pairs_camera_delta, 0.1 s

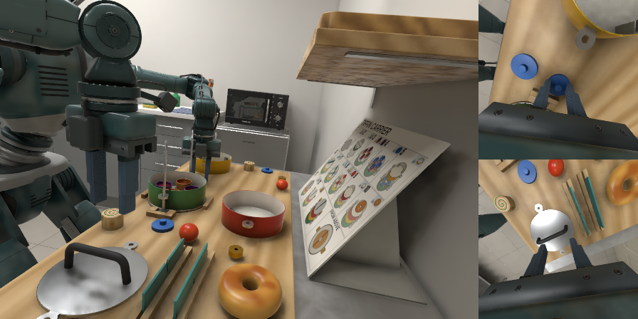R -174 53 363, -10 96 26, 90 20 -39, 45. L -122 55 812, -11 96 25, 99 8 11, 29. Base. Camera 1127, 11 -96 -26

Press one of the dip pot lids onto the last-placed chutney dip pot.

R: position x=+0 y=+0 z=+0 | L: position x=+0 y=+1 z=+0 grip=-29 | base forward=+0 left=+0 turn_left=+0.0
